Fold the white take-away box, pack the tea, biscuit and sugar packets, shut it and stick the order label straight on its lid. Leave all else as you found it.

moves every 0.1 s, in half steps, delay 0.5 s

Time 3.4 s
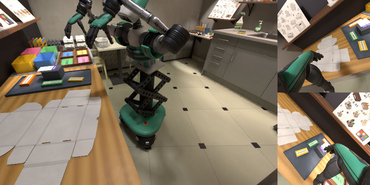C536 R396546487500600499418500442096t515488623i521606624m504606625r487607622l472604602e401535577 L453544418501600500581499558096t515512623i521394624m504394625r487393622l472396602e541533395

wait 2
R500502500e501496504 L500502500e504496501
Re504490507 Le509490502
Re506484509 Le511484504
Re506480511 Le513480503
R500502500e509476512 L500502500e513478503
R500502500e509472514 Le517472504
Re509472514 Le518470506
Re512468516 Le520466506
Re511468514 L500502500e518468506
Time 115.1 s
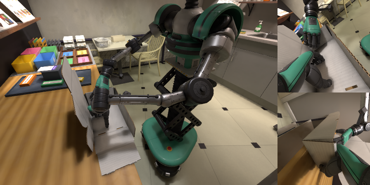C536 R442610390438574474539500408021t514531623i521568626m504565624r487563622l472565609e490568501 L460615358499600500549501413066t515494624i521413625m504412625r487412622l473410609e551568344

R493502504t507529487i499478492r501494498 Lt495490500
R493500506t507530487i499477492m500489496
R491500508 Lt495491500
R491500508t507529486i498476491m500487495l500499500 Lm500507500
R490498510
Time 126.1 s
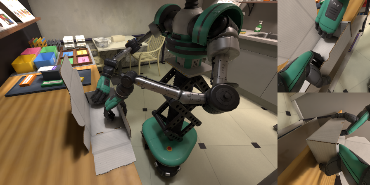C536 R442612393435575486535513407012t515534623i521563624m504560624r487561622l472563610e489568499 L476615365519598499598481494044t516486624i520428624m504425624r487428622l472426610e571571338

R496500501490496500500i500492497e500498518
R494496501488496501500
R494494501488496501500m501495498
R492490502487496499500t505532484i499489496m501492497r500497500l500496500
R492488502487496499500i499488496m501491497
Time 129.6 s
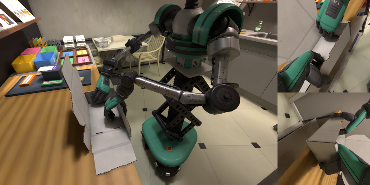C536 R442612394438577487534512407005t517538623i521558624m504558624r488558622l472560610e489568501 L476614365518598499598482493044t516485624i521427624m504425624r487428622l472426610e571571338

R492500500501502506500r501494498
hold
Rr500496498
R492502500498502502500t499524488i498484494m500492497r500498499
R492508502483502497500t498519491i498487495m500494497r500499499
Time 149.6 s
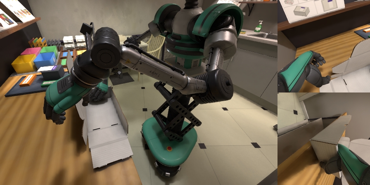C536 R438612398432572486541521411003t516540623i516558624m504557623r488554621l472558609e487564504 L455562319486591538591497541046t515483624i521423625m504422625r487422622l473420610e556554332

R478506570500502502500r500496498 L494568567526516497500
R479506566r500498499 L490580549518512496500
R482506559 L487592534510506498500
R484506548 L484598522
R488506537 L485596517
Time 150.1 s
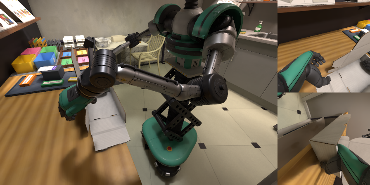C536 R433612415432572486540521411003t515539623i516558624m504557623r488555621l472558609e488561518 L454573335496582557596486526050t515486624i521421625m504420625r487420622l473418610e555560336

R493506524 L490560510
L495524505
hold
hold
hold
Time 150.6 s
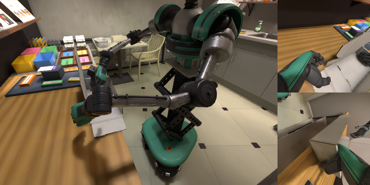C536 R429612430432572487540521411003t515539623i516558624m504557623r488554621l472558609e491558528 L452594347503573569597481515052t515487624i521420625m504420625r487419622l473418610e553568343

R497506505
Ri504479491 L500498500
hold
hold
hold
L472512504500504500500
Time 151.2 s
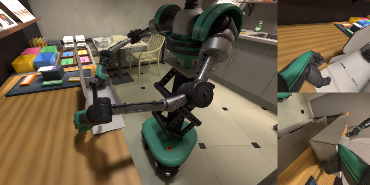C536 R428612432432572487540521411003t515539623i516558624m504557623r488554621l472558609e491557530 L451602348503573568597481516052t515487624i521420625m504420625r487419622l473418610e552570345

L450522513500508500500
L450522533
L470516543
L499510541
L521506532497498503500
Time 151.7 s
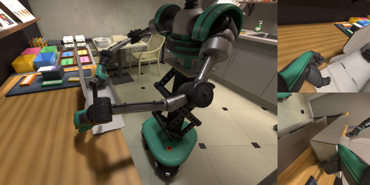C536 R428612432432572487540521411003t515539623i516558624m504557623r488554621l472558609e491557530 L451602348503573568597481516052t515487624i521420625m504420625r487419622l473418610e553570345

Rt498529485i503478490 L540504524493496506500
L547500521493496508500
Ri501480491m500494498 L549498528491496508500
Rt494530483i497485493m500495498r500499500 L543498538488496511500e573526489
Ri498483492 L535502548484494514500i500501500
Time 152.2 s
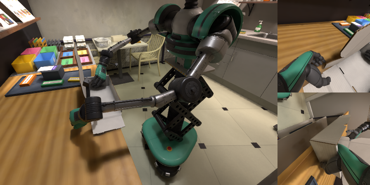C536 R428612433432572487540521411003t515539623i516558624m504557623r488554621l472558609e491557530 L444606357505573568597482512052t515487624i521420625m504420625r487419622l473418610e544568350

R497504503501502504500t497529485i502479491 L526506556484494514500
L515508560483494514500i500502500
L505510560481494514500
Ri503478490r500499499 L494512559481492514500
L486512558481492514500
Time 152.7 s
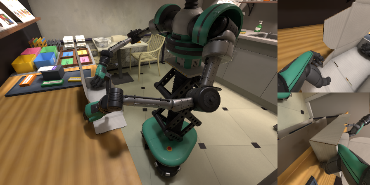C536 R428612433432572486540521411003t516539623i519559624m504557624r488554621l472558609e491557530 L455606364496579561598492518052t515487624i521419625m504420625r487419622l473418610e562578348

L477512554481492514500i501500500
Ri501480491r500497499 L467514548482492512500
L460512541482492510500
Rt494530484i498484493r500498500 L458510533483490508500
Rt490532483i494490496m500498499r501500500 L460510525485490507500i501499500
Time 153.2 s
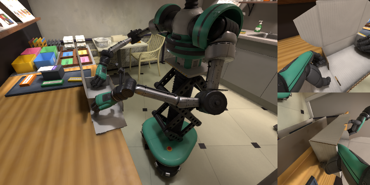C536 R428612433432572487540521411003t515539623i519558624m504557624r487554621l472558609e491557530 L457609378480587546596508525052t515487624i520421625m504420625r487419622l473418610e573584351

Ri494489496r500501500 L467510519487494507500i500499500
Ri497484493r500501500 L480506510491496504500
Rt493531483i498483492r500499500 L496502501498500500500
L523498481511506494500
Ri500481492m501496499 L547490461520512488500t500500501
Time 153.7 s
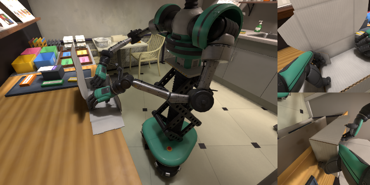C536 R428612433432572486539520410003t520538623i524557624m504555623r487552621l472558609e491557531 L448612389469590529593522531051t515487624i521421625m504421625r487419622l473418610e568589362

Rt495530484i500481491r501500500 L554484446526514486500m500498500
Ri499483493 L550484438525514484500m500499500
Ri497485494m500496498 L538484431525512484500
Ri498483493r500498499 L531484424523510485500
L542482419514508491500m500501500
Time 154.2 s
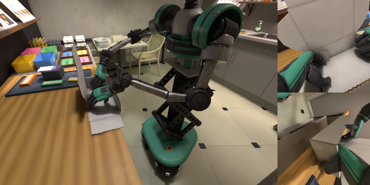C536 R428612433432572488538521410003t516539623i520558624m504556623r488553621l472558609e491557530 L448612389469590529593522531051t515487624i521420625m504420625r487419622l473418610e566590364

Ri500481491 L561478422503506497500t500501499i500499500m501500500r500499500l500499500
L571480438490510502500m500499500
L569484459479518507500i500498500r500499500l500498500
Ri498484493 L567490480465528509500t500501500
L566494492457534511500t500501500m500499500r500499500l500498500
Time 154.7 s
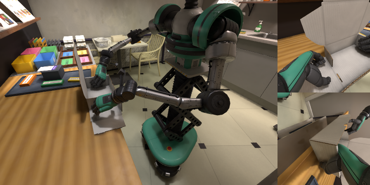C536 R428612433432572487539521410003t516539623i520558624m504556624r488554621l472558609e491557530 L459608372484585550597504524052t515486625i521420625m504419625r487419622l473418610e574583349

L564496501453538512500
L564496505453538512500l500500499
L565500515458532505500l500501500
L568502531466522493500t500498500i500502500m500503500r500502500l500501500
L570506551479508478500t501495500m500501500l500503500
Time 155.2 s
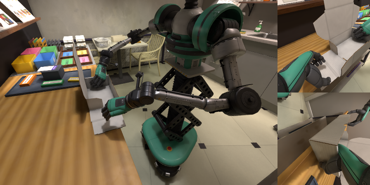C536 R428612433432572487539520410003t517539623i522558624m505556624r488553621l472558609e491557530 L477604359486592536599513506054t515488624i521418625m504418625r487418622l472416610e590574339

L566508562487496470500t500498500m500502500l500502500
L542506542493492477500t500495500i500503500
Lt500501500i500501500
hold
hold
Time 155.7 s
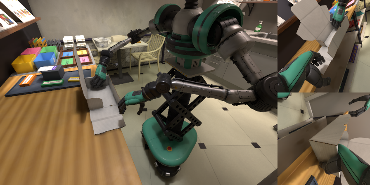C536 R428612433432572487539521410003t517539623i522558624m504556624r488553621l472558609e491557530 L493604361487599506596514476054t515488624i521419625m504418625r487418622l472416609e604561333

L500500500
L497500505
L486502521
L474504540
L468504552500498500500
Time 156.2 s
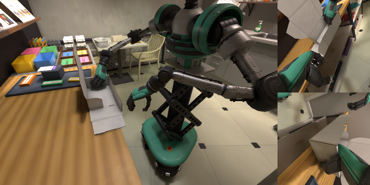C536 R428612433432572487539521410003t517539623i522558624m504556624r488553621l472558609e491557530 L503605370501600500598499478049t515485624i521421625m504420625r487420622l472418609e605561332

L467504548
L464502514
L459500478500498500500
L454498467500492500500
L451498474500488500500
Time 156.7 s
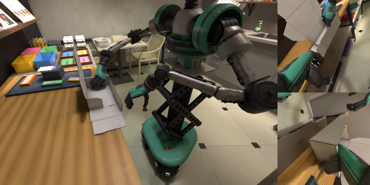C536 R428612433432572487539521410003t517539623i522558624m504556624r488553621l472558609e491557530 L500606375502600500598498478050t515486624i521421625m504420625r487420622l472418609e601565334

L449498482500484500500
Rt493530484i498483493r500498499 L445498489500482502500
L443498500500480502500
L443498512500478500500
Ri500481491 L449498527500472500500
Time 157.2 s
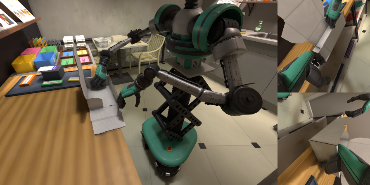C536 R428612433432572487539521410003t517539623i522558624m504556624r488553621l472558609e491557530 L490606375502600500598498482050t515486624i521421625m504421625r487420622l472418609e590573338

L455500540498466500500
L461500549498466500500i500498500
L466500552498468500500t500498500i500501500m500502500r500503500l500502500
Rt494530484i499482492 L474500552498470500500t500496500i500502500m500501500l500503500
L483500553500474500500t501488499i500506500m500503500r500505500l500505500
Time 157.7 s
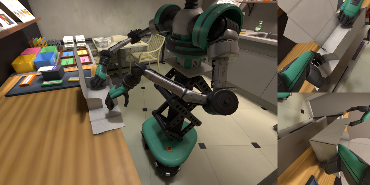C536 R428612433432572488539521410003t516539623i520558624m504556624r488553621l472558609e491557530 L475606375502600501600498500049t515486624i521422625m504421625r487420622l472418609e577579344

L491500543500482500500t502477496i500512498m500506499
Ri498484493 L495500534500490502500t504466490i500518496m500510498r500505500l500505500
L495500526498494502500t504467489i500517496
Ri498483493m500497499 L496500521500496500500t505473490i499516496m500510498r500503500l500504500
Ri499482492m500498499 L497500517t504486495m500508499r500507500l500508500
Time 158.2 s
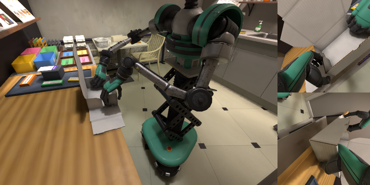C536 R428612433432572487539521410003t517539623i522558624m504556624r488553621l472558609e491557530 L467606387502600500596498529045t515483624i521424625m504422625r487422622l472420609e563585357

L497502517t505492499i500508499r500510500l500510500
L497502517t506493499i500506499m500503501r500509500l500509500
Ri502480491 L499500516m500502501r500507500l501506500
L501500516i500505499r500505500l501504500
L501502516t505488496i500506499m500502500l500503500
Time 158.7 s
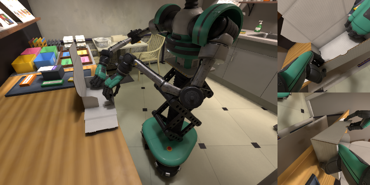C536 R427612434432572489538522410003t516538623i520558624m504555623r488551620l472558609e491557530 L466606395502600500593499538005t512458619i520441622m504435623r487428622l472427609e558586363

Ri499483492 L501500514t505484493i500509497m500503499
Ri499484493 L502498512t505483494m500504499r500501500
Lt505485495i500509497m500502500r500502500l500502500
Lt504490497i500506498l500501500
L497498503t501497499i500502500m500499500r500499500
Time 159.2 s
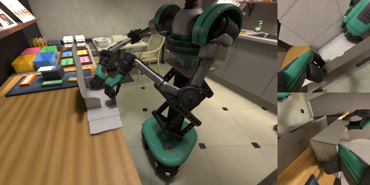C536 R427612433432572488539521410004t516538623i521557624m504556623r488552620l472558609e491557530 L467606398502600500593498538005t513461622i520442623m504440623r487441622l473439609e558587365

L495498497t500499500i500501500m500500499r500499500
L494498493t500500499i500500499m500499499r500498500l500498500
L494498489t501498499i500501499m500501500r500501500l500499500
L495500487t501497499i500500499m500499501r500499500l500499500
L497500486500502500500t501499499i500498500m500497500r500497500l500497500
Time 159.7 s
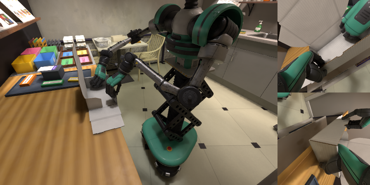C536 R427612433432572487539520410004t517538623i523557624m504556623r488552620l472558609e491557530 L467606399502600500593498538004t513461622i520442624m504442623r487443622l472441609e558587366

L497498484t501507500i500490501m500490501r500488500l500492500
L496498482500502500500t501503500i500494501m500496501r500493500
L498500480500502500500t501509500i500490501m500492501r500491500l501491500
L502500481500504500500t501506500i501493501m500496501r500497500l500495500
L502500479500504500500t500512500i501488500m500491501r500492500l500491500
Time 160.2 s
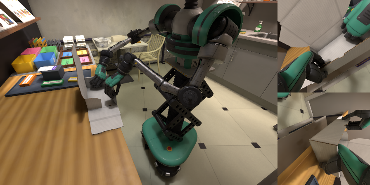C536 R427612433432572487539521410004t517538623i523557624m504556623r488552620l472558609e491557530 L466606398501600501593498537009t513466623i520441624m504442623r487442622l472440609e557587365

L501500477500506500500t500506501i501496500m500496501r500497500l500496500
L504500472500510500500t500507501i500495500m500492501r500492500l500492500
L511498463500514500500t500502500i500499500m500495500r500496500l500496500
L516498450500518500500t500503500i500497500m500494500r500495500l500495500
L519500445500522500500i500499500
